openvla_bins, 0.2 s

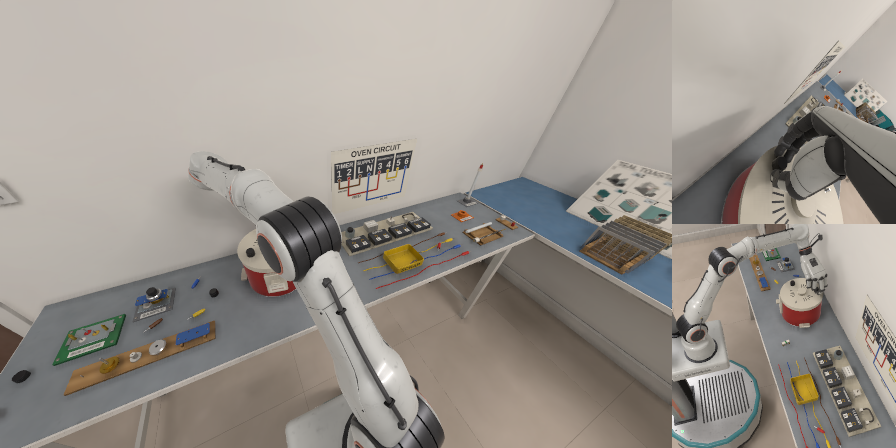R -241 3 821, 0 79 61, 79 -38 48, 23, tips 22 44 176, 33 89 178, 9 88 178, -14 57 94, -30 55 85. Camera 682, 0 -79 -61

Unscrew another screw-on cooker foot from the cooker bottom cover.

128 128 128 127 128 129 31 128 130 128 128 125 128 128 130 127 128 128 128 128 128 128
